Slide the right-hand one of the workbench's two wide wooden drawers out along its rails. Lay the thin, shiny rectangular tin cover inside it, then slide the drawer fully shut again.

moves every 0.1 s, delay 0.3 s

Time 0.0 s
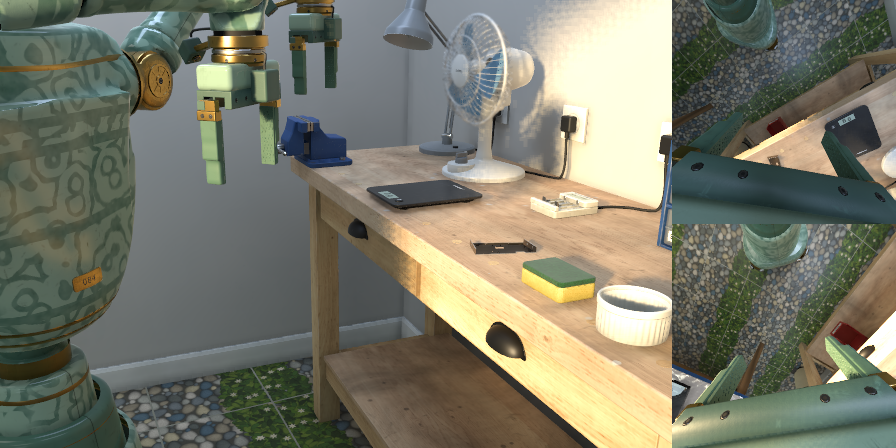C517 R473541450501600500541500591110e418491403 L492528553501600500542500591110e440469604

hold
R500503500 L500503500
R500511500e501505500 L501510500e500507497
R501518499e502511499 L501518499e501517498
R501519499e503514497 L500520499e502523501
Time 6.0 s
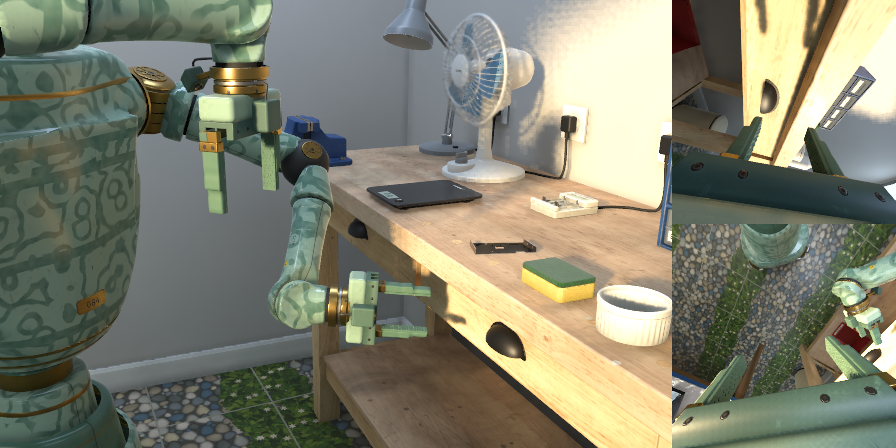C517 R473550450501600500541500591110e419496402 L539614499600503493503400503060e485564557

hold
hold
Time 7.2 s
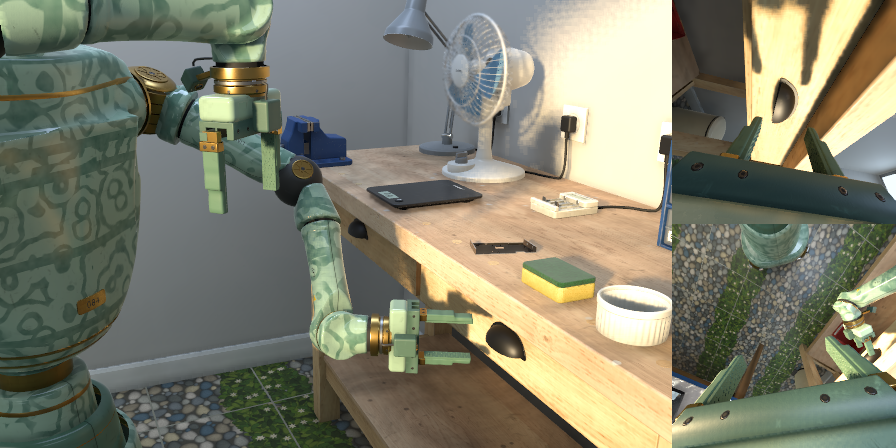C517 R473550450501600500541500591110e419496402 L557621494599499489499400500060e482568545

L507499504
L502499502
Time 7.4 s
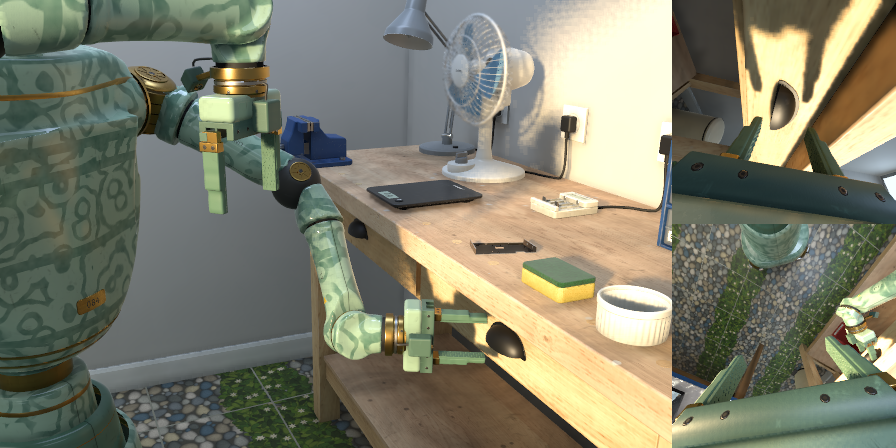C517 R473550450501600500541500591110e419496402 L562621495599499489499400500060e481569543

hold
hold
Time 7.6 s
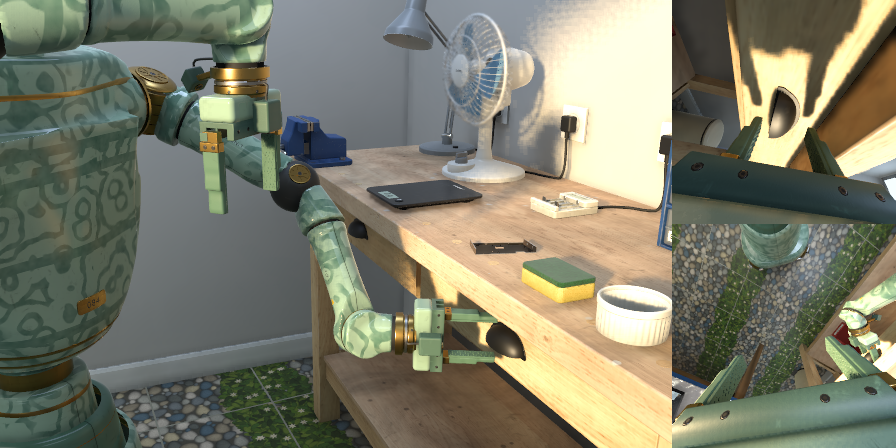C517 R473550450501600500541500591110e419496402 L566621496599500489500400500060e481569542

L500500500500500500460
L500500500500500500460
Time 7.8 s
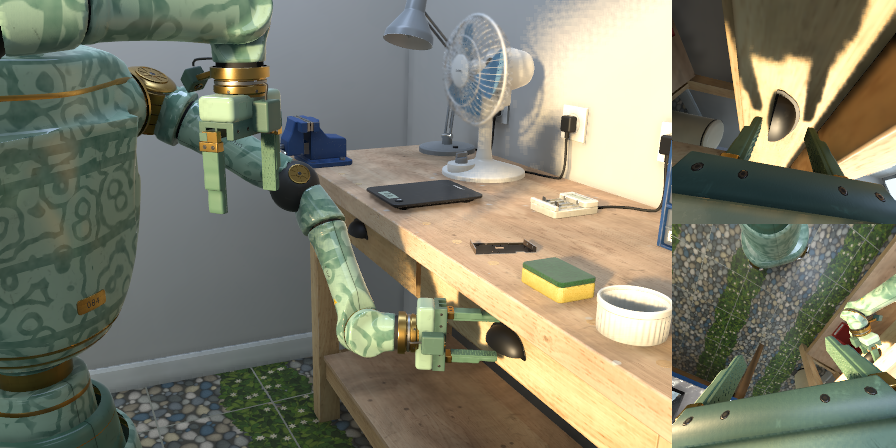C517 R473550450501600500541500591110e419496402 L566621496599500489500400500060e481569542

L499500500500500500461
hold
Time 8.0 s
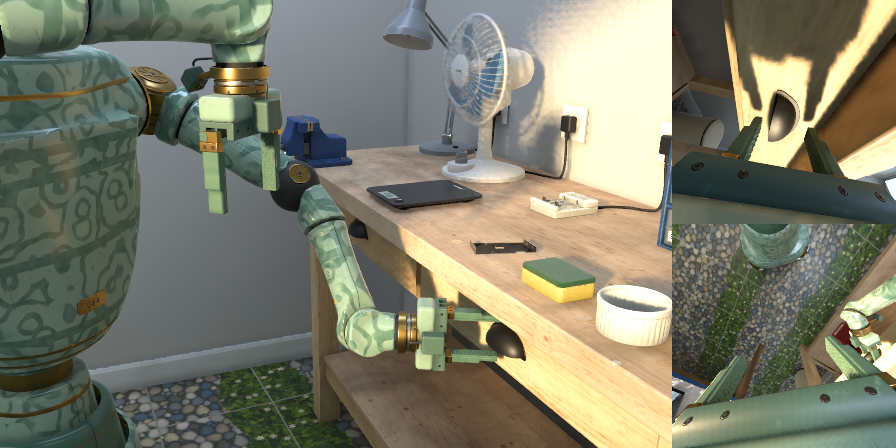C517 R473550450501600500541500591110e419496402 L566621496599500489500400500060e481569542

hold
hold
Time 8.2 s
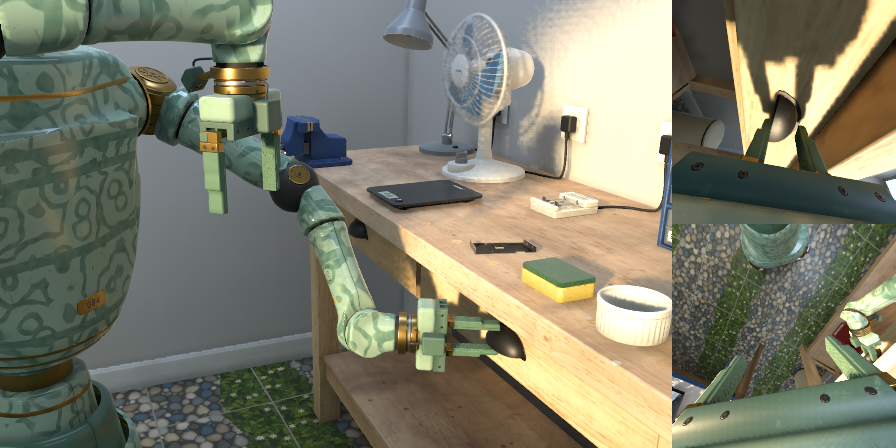C517 R473550450501600500541500591110e419496402 L566621496599500489500400500033e481569542

hold
L498498499
L497498499
L493498497
L487498495
L477498492
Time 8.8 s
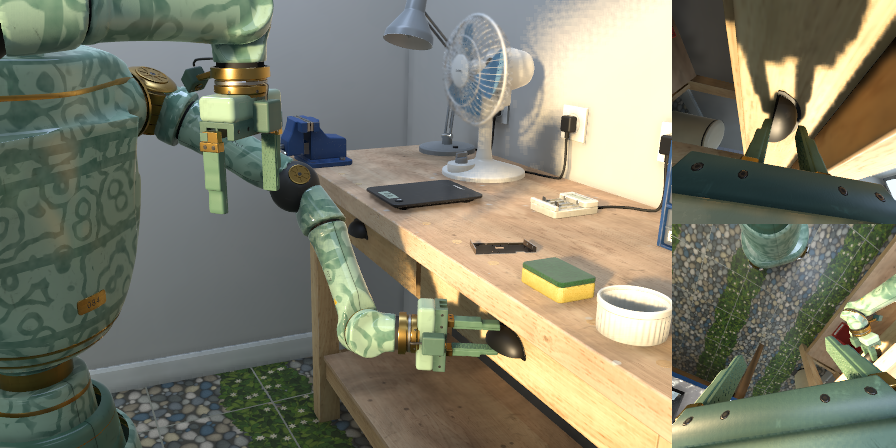C517 R473550450501600500541500591110e419496402 L566621496599500489500400500034e481569542

L465498487
L456498483
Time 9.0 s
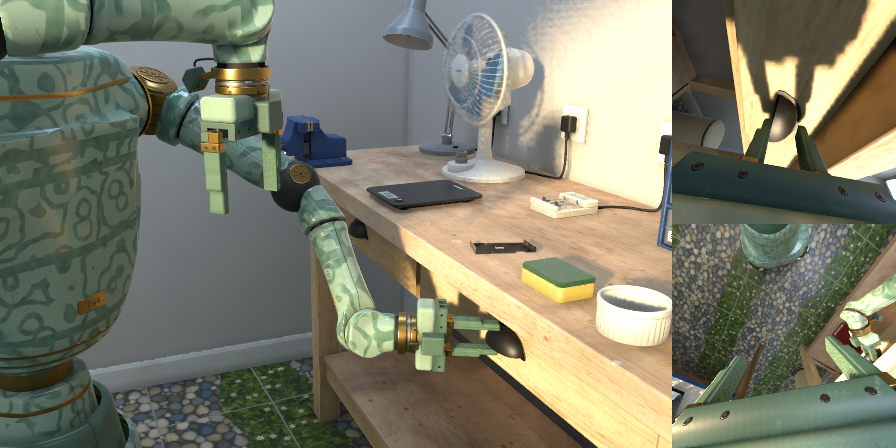C517 R473550450500600500541500591110e419496402 L566621496599500489500400500034e481569542

L454498482
L455498482e496508500
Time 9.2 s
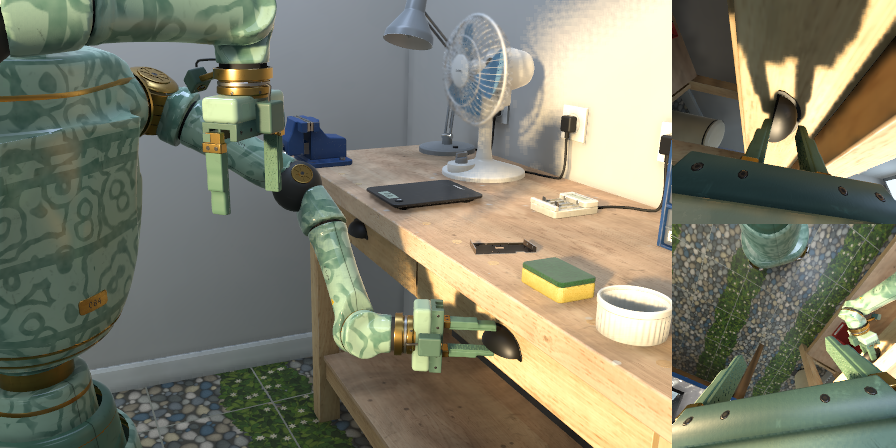C517 R474550450500600500541500591110e419496402 L563621495599500490500400500034e482569544

L454498482e494509497
L453498481
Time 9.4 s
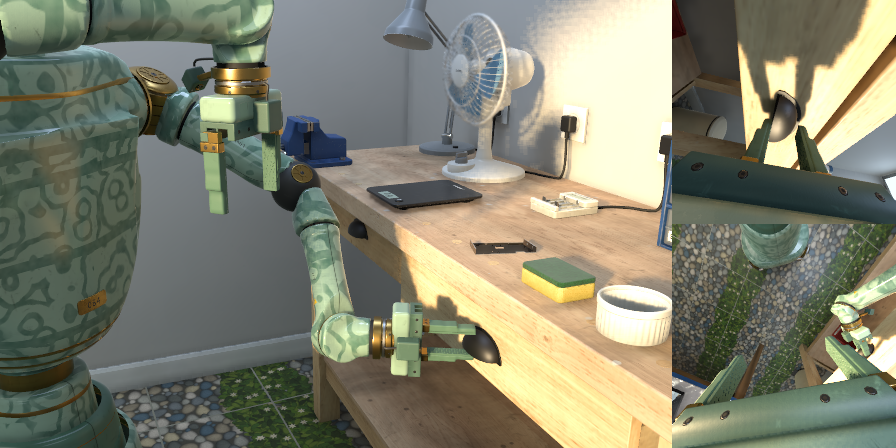C517 R473550450500600500541500591110e419496402 L553621491600500490500400500034e481570545

L452498481
L453497481
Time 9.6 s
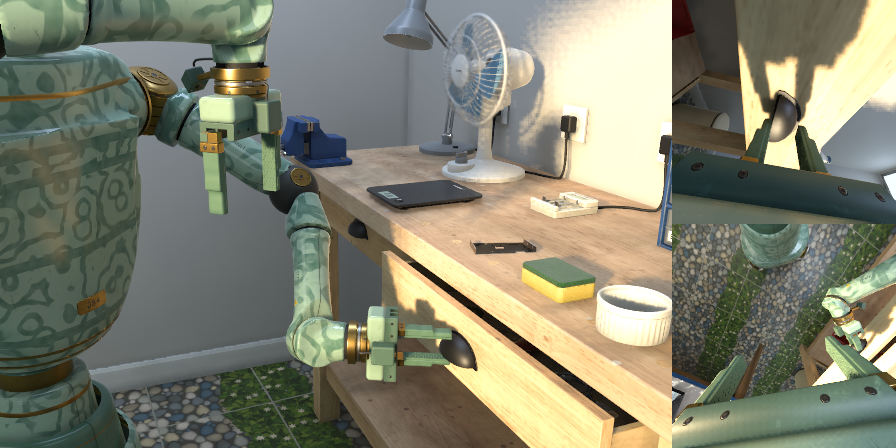C517 R473550450500600500541500591110e419496402 L543622488600500491500400500034e480572546

L453497481
L456497482e485515490
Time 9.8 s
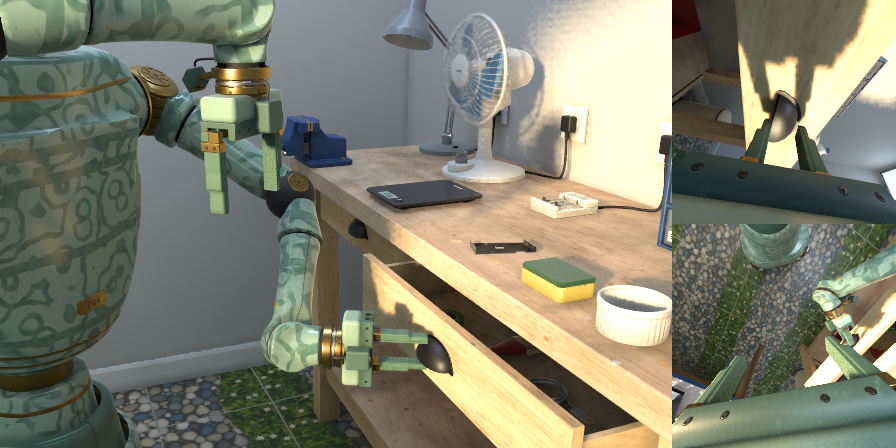C517 R473550450500600500541500591110e419496402 L533622484600500491500400500034e478575545

L461497483e486513489
L470497486e489510491
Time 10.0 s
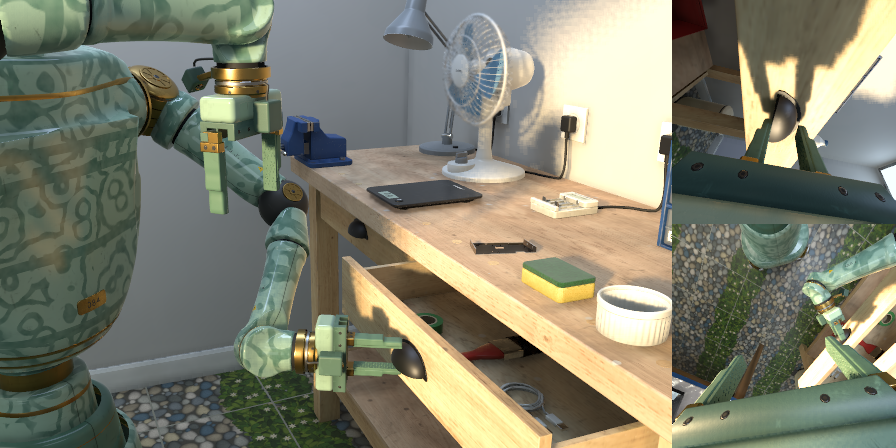C517 R473550450500600500541500591110e419496402 L523622480600500491500400500034e475580544

L479497489
L488497493
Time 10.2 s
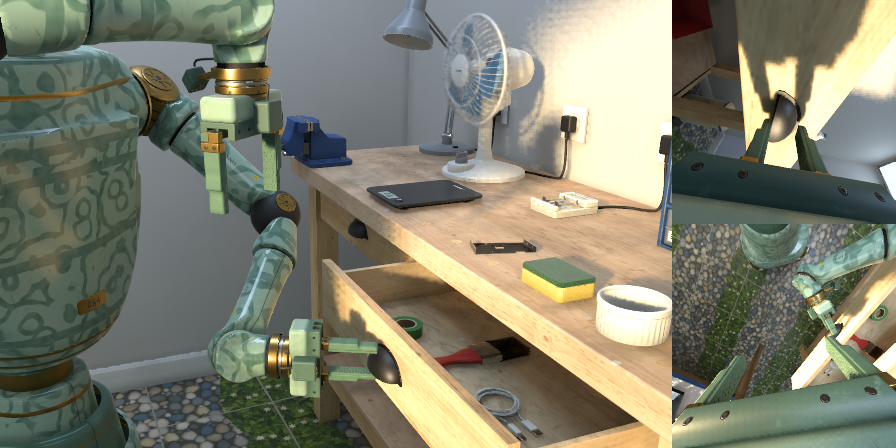C517 R473550450500600500541500591110e419496402 L514622477600500491500400500034e471583542

hold
R499500500
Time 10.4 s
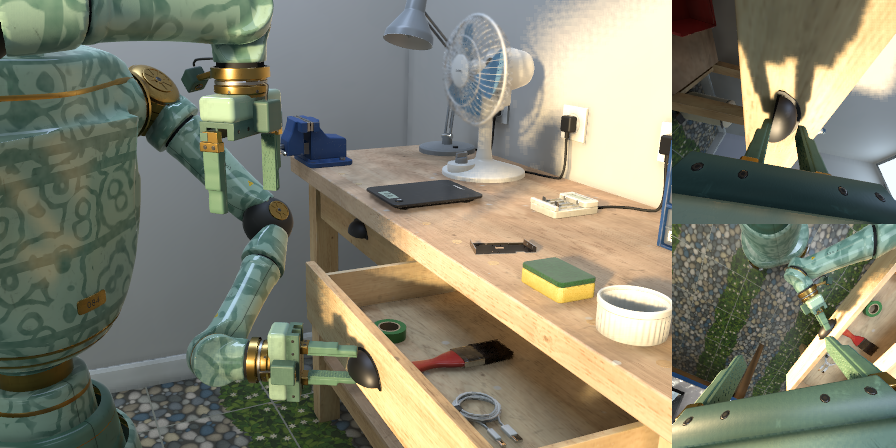C517 R473550450501600500541500591110e419496402 L507622474600500491500400500034e468586540

hold
L499497497500501500527
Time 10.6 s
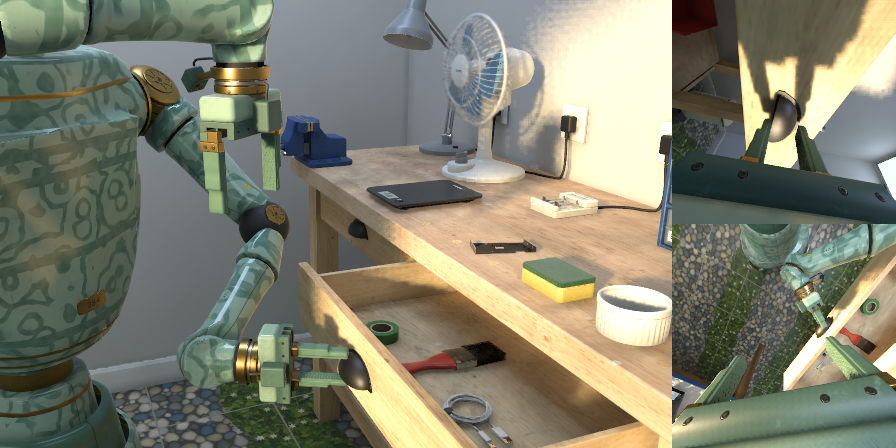C517 R473550450501600500541500591110e419496402 L504622473600500491500400500034e467587540

R499499500
hold
hold
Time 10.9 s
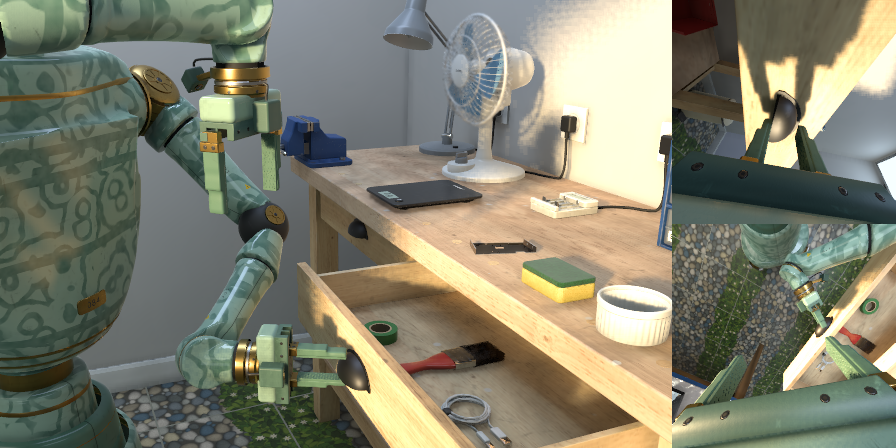C517 R473550451501600500541500591110e419496402 L504622473600500491500400500034e467587540

L500500500
L497500499
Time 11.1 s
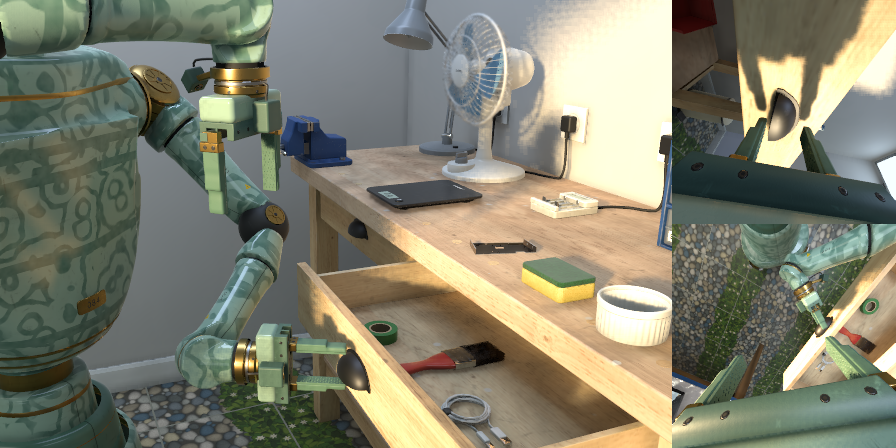C517 R473550450501600500541500591110e419496402 L504621472600500490500400501061e467587539

R499499500 L493499498
L486492495500501503500
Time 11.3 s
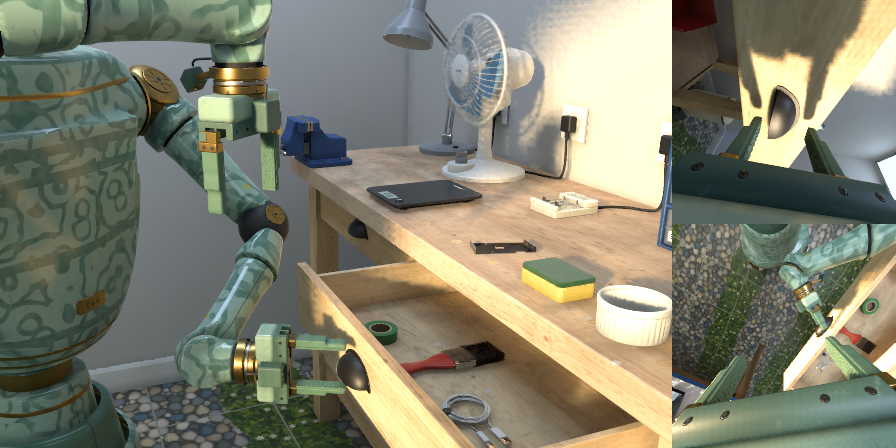C517 R473550450501600500541500591110e419496402 L504621472599500490500400500061e467587539

L480482493500501508500
L485472495500500513500
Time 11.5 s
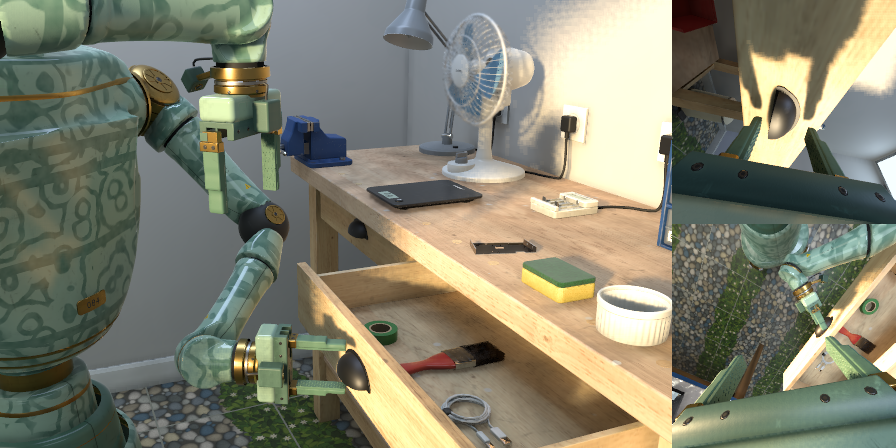C517 R473550451501600500541500591110e419496402 L503621472599500490500400500061e467587539

L494464498500500516500e512490510
L498460499499501517500e513488509
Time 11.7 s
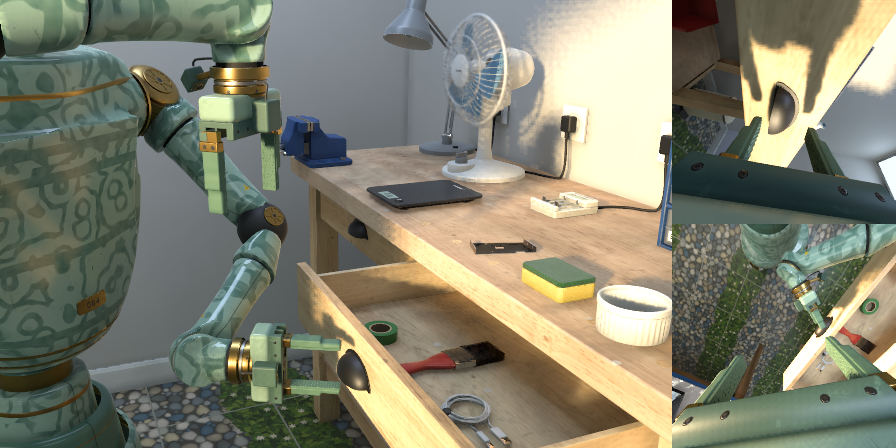C517 R473550450501600500541500591110e419496402 L501620471599502489502400500061e466588539

R500500500 L499460500499501518500e509492507
L501463502500500518500e505496505
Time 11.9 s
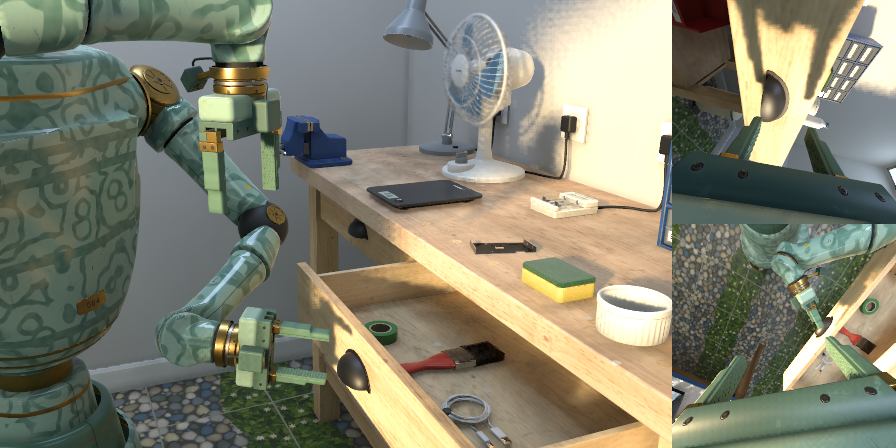C517 R473550450501600500541500591110e419496402 L497614470599512489512401500061e467587541

L504466504500500518500
L512470510499500518500
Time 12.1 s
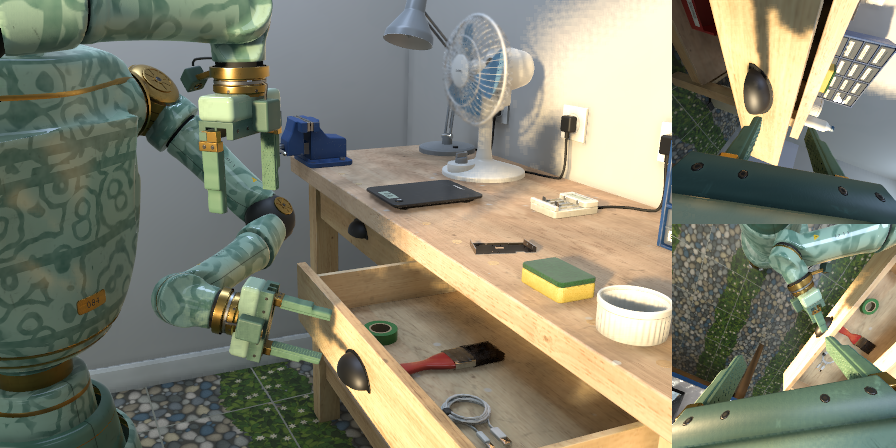C517 R473550450501600500541500591110e419496402 L496605469596525488526403501061e470585543

L520476517499500518500
L528484524499500517500
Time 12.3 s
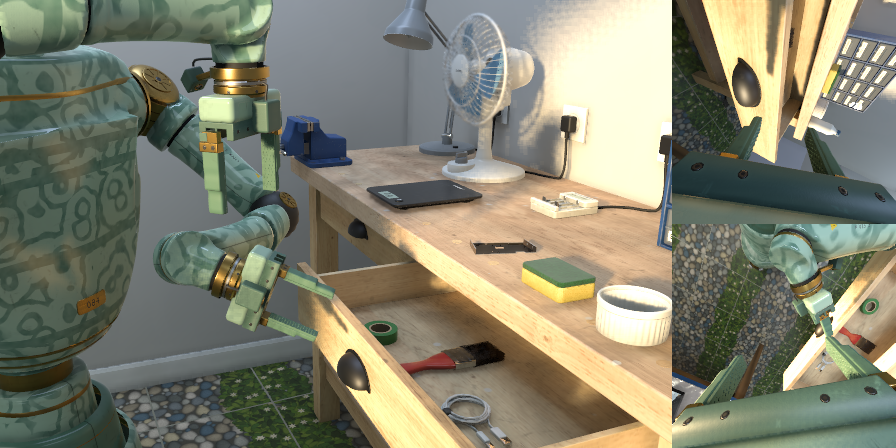C517 R473550450501600500541500591110e419496402 L496597470591539488539408501061e471584544

L534490530500500516500e518480532
L537493532500500516500
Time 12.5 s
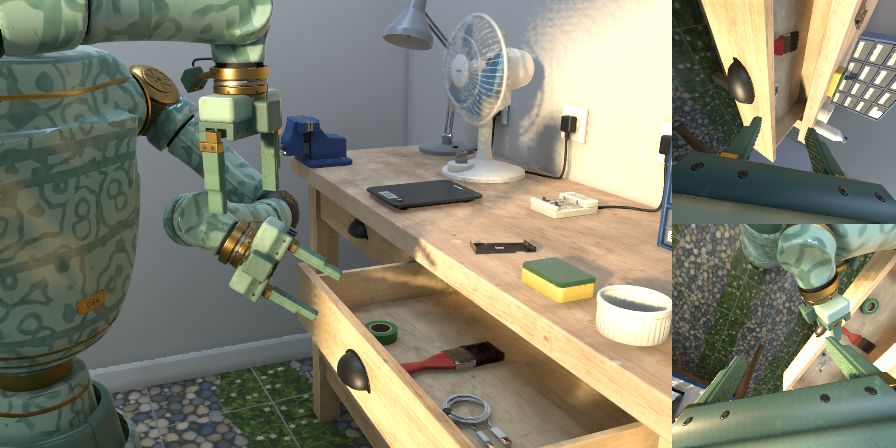C517 R473550450501600500541500591110e419496402 L499591472585552487552415501061e472583546

L537493532499500517500
L536493533499501517500
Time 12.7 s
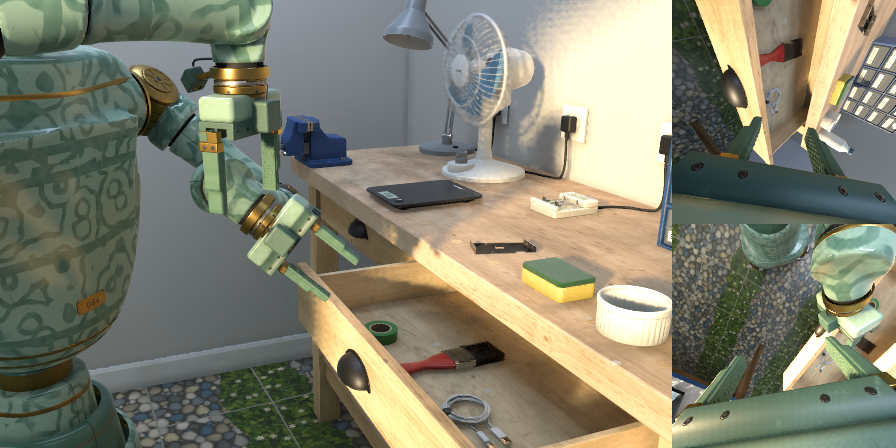C517 R473550450501600500541500591110e419496402 L505587477577563487563423501061e474581550

L536493533499501517500
L536493532499500517500
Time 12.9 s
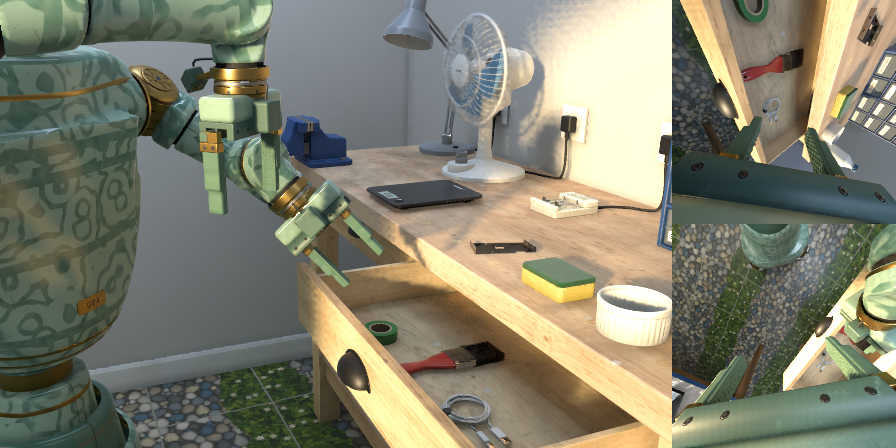C517 R473550450501600500541500591110e419496402 L513586484568572487572431501061e478575558

L536493532499500516500
L536493532499501516500
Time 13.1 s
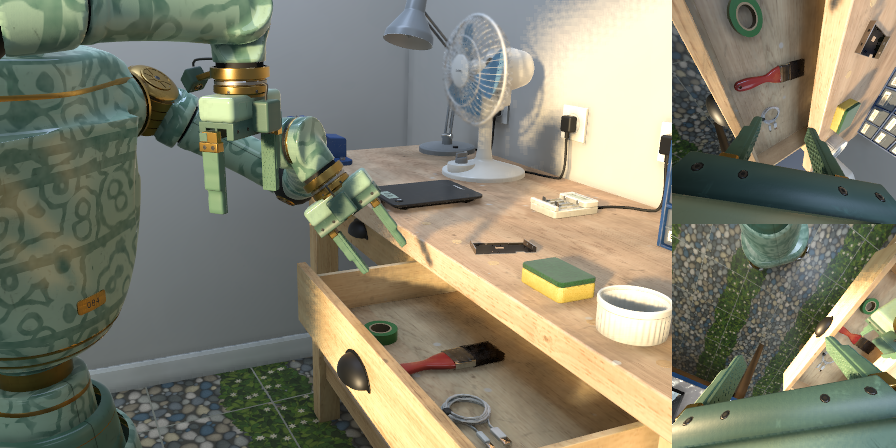C517 R473550450501600500541500591110e419496402 L521584492558580486581442501061e480571565

L536493532500501516500
L537492532500500516500
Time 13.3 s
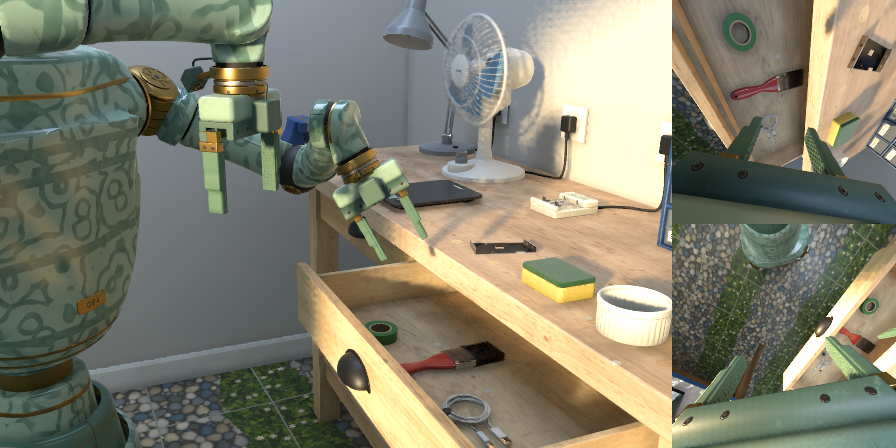C517 R473550450501600500541500591110e419496402 L529583499547587485588453501061e482566569

L536492532500500516500
L530494527500500514500
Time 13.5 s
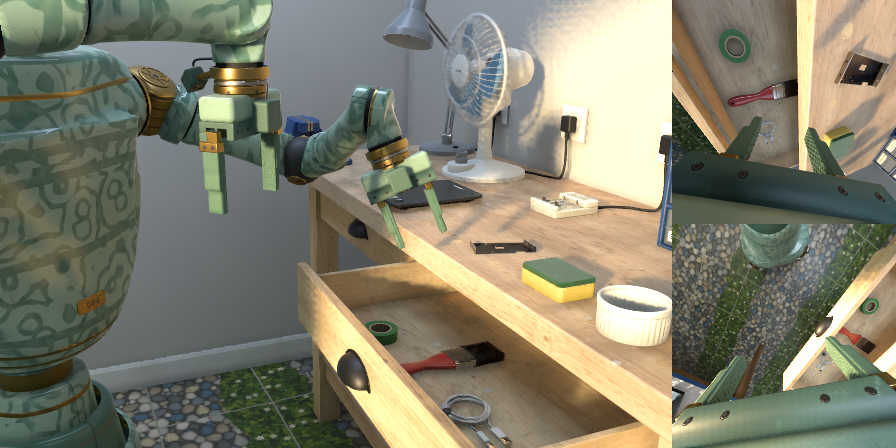C517 R473550450501600500541500591110e419496402 L537582506535592484594465501061e483562571

L525495522500500511500
L522495519500500509500
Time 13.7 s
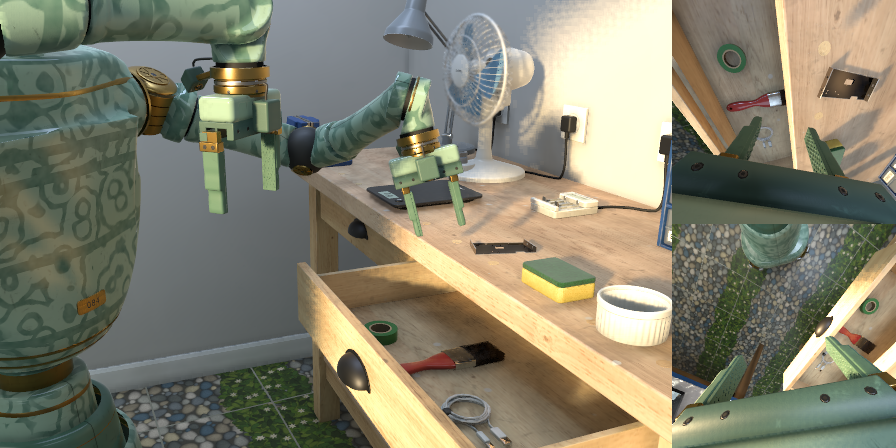C517 R473550450501600500541500591110e419496402 L546580514522596484597477501061e486557569

L516496515501500506500
L507498508
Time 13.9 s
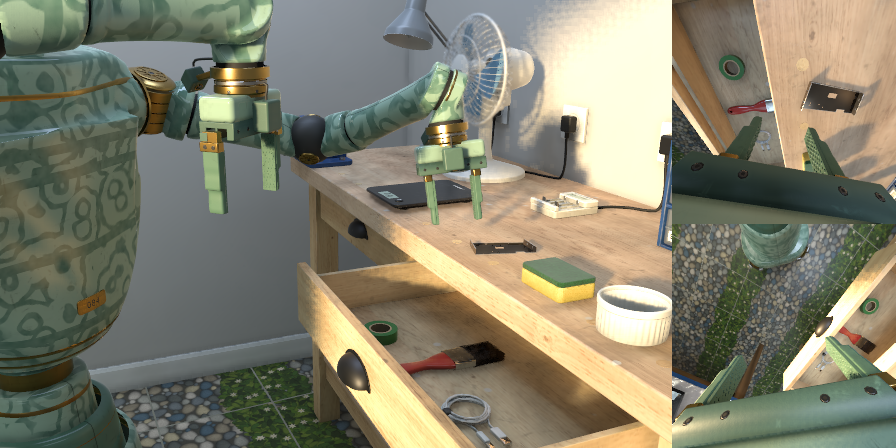C517 R473550450501600500541500591110e419496402 L553579520510598483599489501061e489551565

hold
hold
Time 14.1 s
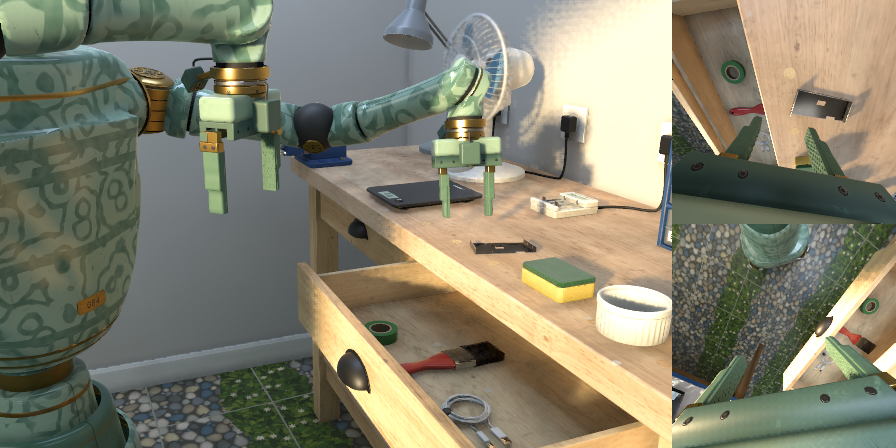C517 R473550450501600500541500591110e419496402 L558578524502598481600498500061e491544559

L500499500501500500500
hold
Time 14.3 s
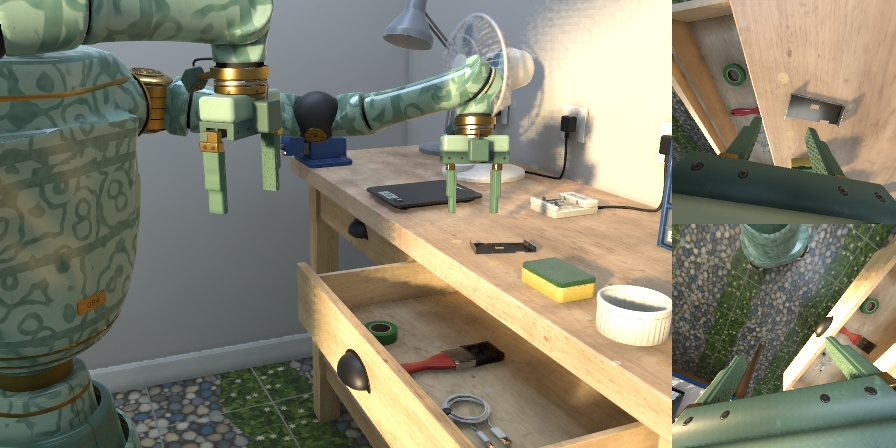C517 R473550450501600500541500591110e419496402 L559577526500598482600500500061e491540556

hold
hold
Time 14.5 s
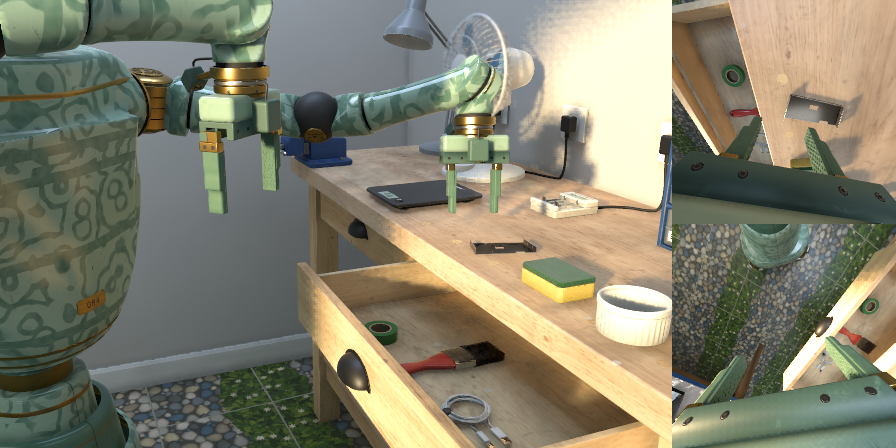C517 R473550450501600500541500591110e419496402 L559577526501598482600499500061e491540556

hold
hold
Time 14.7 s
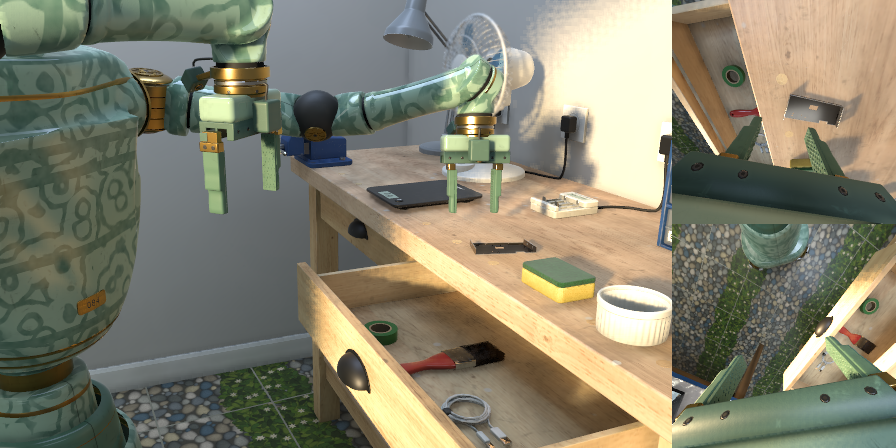C517 R473550450501600500541500591110e419496402 L560577526500599483600500500061e491540555

L499499500
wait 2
L500514500500500500476
L501528500500501500500
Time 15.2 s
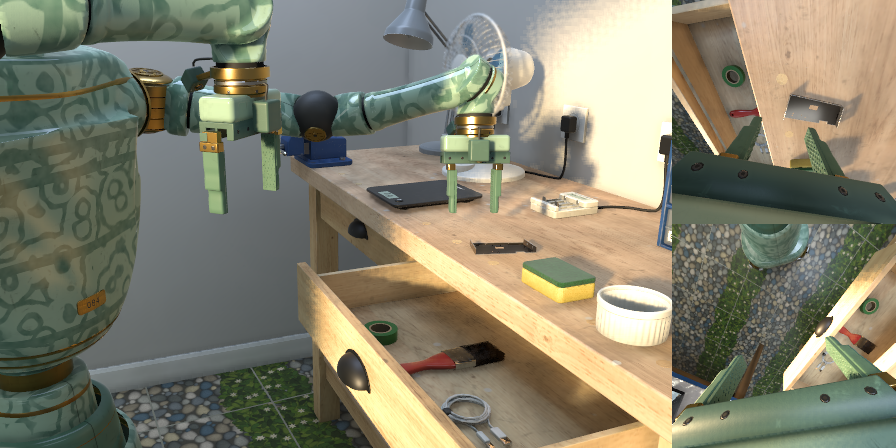C517 R473550450501600500541500591110e419496402 L559577526500599483600500500061e491540555

L502528500
L501521500
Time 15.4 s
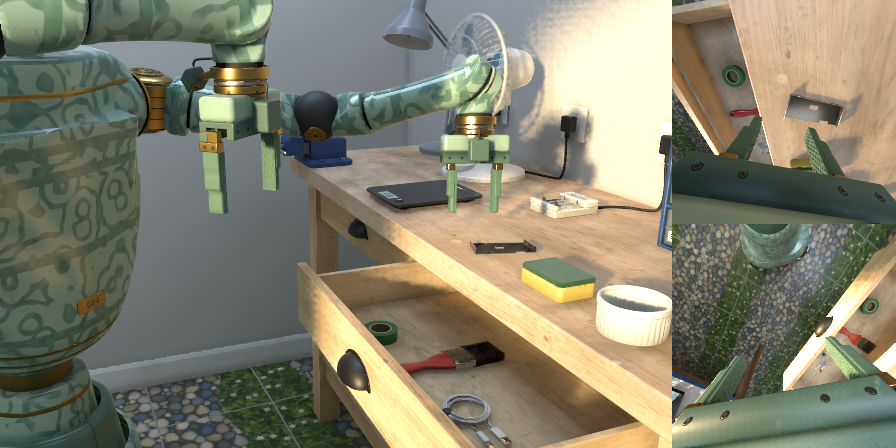C517 R473550450501600500541500591110e419496402 L559578526500599483600500500061e491540555

L500517500
L500514501
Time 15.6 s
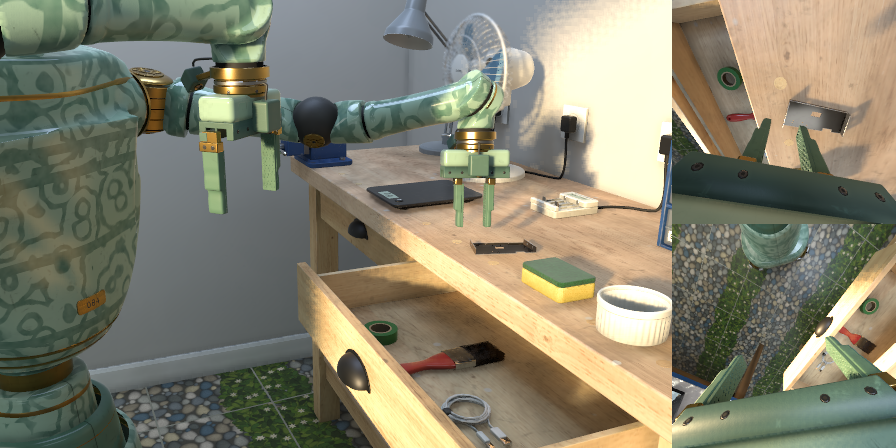C517 R473550450501600500541500591110e419496402 L560585526500599483600500499037e491542555

L500508501
hold
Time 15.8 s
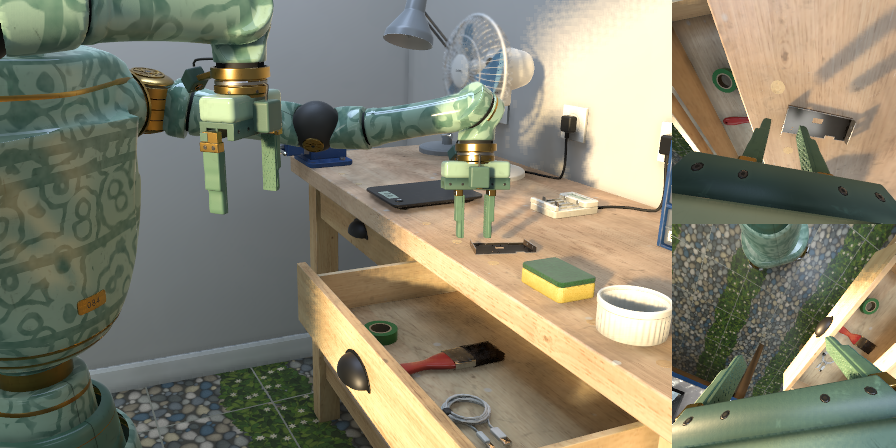C517 R473550450501600500541500591110e419496402 L560589526500599483600500499037e491544554

L499499500
hold
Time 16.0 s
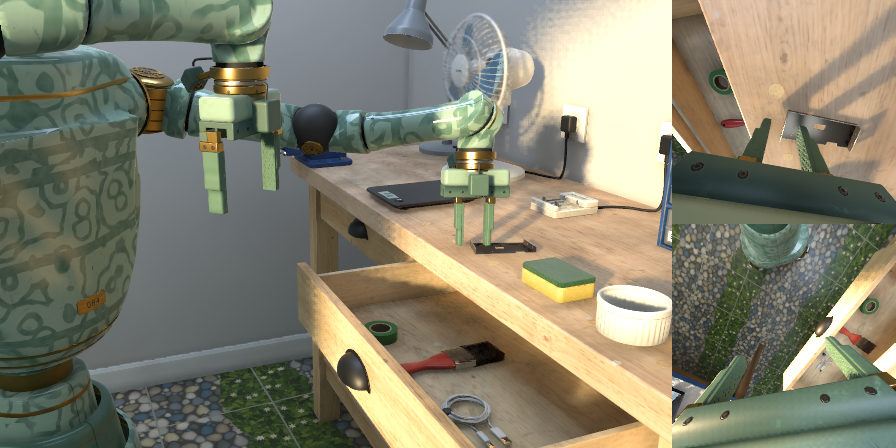C517 R473550450501600500541500591110e419496402 L560592526500599483600500499037e490546554

L499499500500500500464
hold
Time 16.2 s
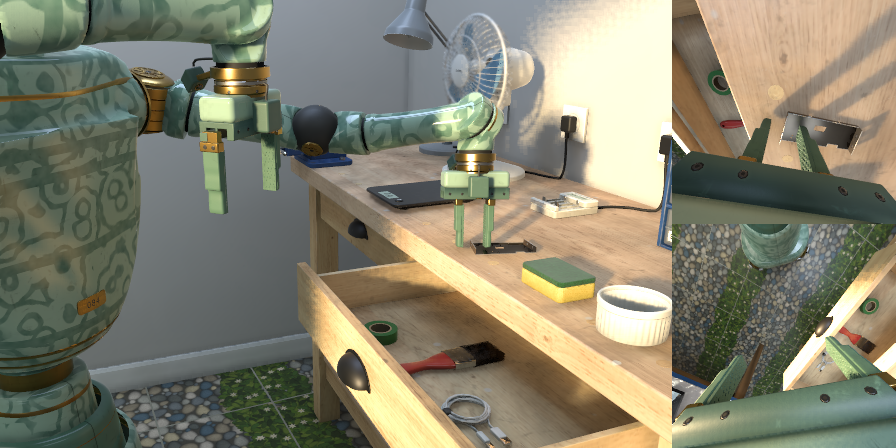C517 R473550450501600500541500591110e419496402 L560593526500599483600500499037e490546554

hold
hold
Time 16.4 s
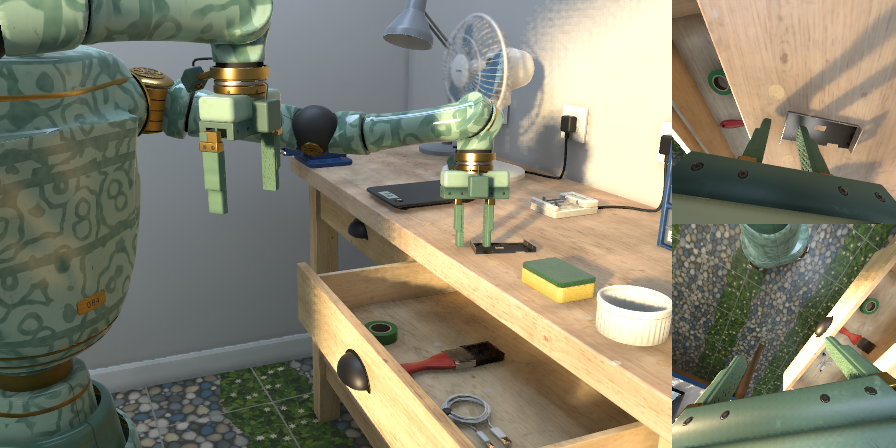C517 R473550450501600500541500591110e419496402 L560592526500599483600500499037e490546554

hold
hold
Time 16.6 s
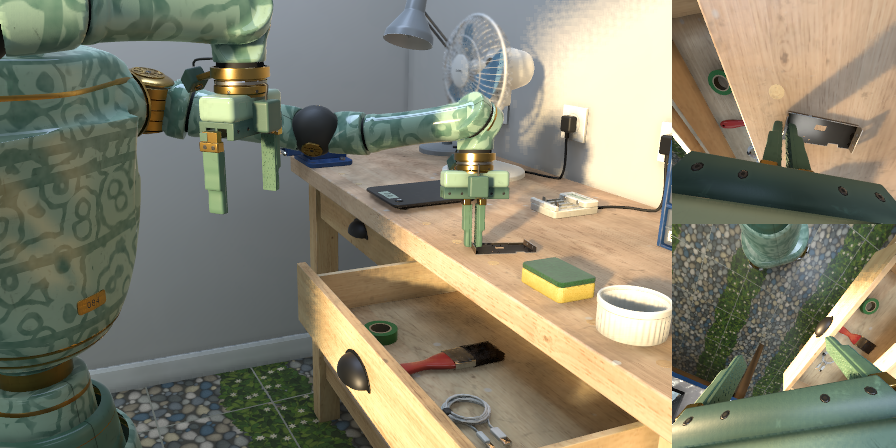C517 R473550450501600500541500591110e419496402 L560592526500599483600500499000e490546555

hold
L500497500
L499493501
L494479501
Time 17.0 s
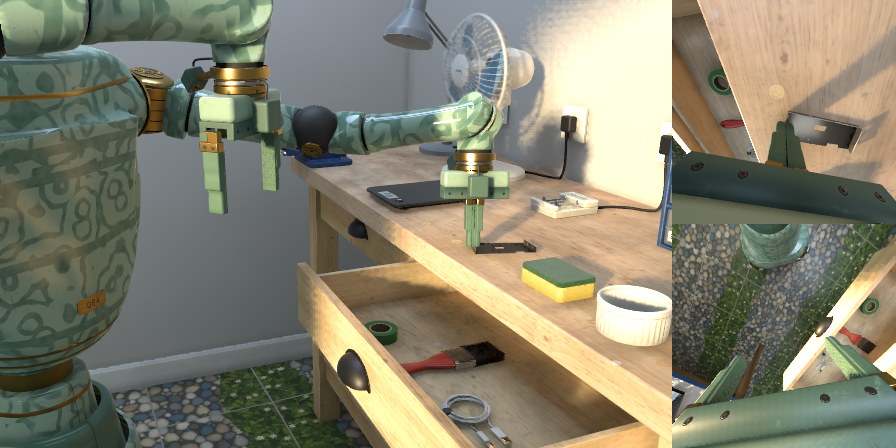C517 R473550450501600500541500591110e419496402 L560592526500599483600500499000e490546555

L488467503500499500500
L476475506500497500500
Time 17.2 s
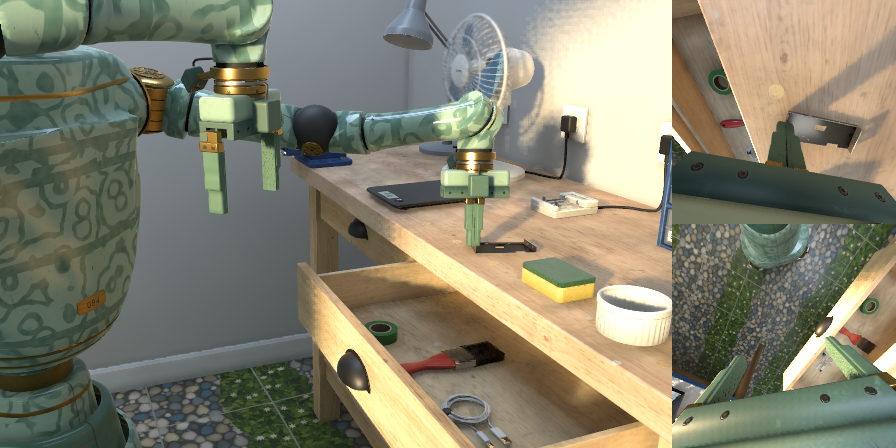C517 R473550450501600500541500591110e419496402 L560592526500599483600500499000e490546554

L464490509500495500500
L457499511500494500500
